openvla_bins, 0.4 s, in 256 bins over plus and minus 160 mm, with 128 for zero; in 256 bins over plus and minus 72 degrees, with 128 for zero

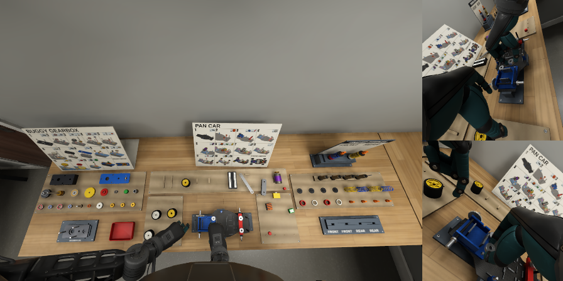R 11 419 706, 1 36 93, -11 -93 36, 8, tips 15 29 124, 15 60 126, 6 45 62, -10 43 56. L -144 408 675, 0 36 93, -82 54 -21, 48, tips 15 -3 125, 15 -90 126, 6 -43 74, -10 -40 66. Base. Head 0 69. Camera 887, 0 -36 -93

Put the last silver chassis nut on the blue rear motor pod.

128 132 137 129 129 128 0 128 128 128 128 128 128 128 128 128 128 128 128 128 128 128 128 128 128 129 128 128 128 128 128 128 128 128 128 128 128 128 128 128 128 128 128
